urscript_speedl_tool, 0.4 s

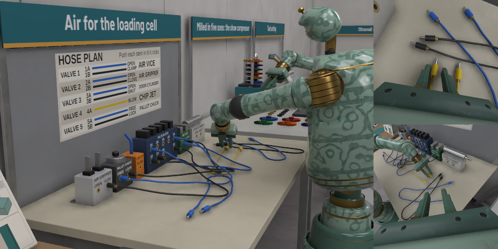R 384 264 2216, -65 64 -40, -52 1 85, 28. L 180 505 2029, 18 82 54, 95 0 -31, 28. Base. Camera 532, 0 20 98, 100 0 0

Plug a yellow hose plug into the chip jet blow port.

speedl(in_tool([0.000, 0.000, 0.000, 0.00, 0.00, 0.00]), a=5) # right
rq_move(189) # right
speedl(in_tool([-0.016, -0.002, 0.022, -0.02, 0.00, 0.02]), a=5) # left
rq_move(189) # left
set_base([0.000, 0.000, 0.000])
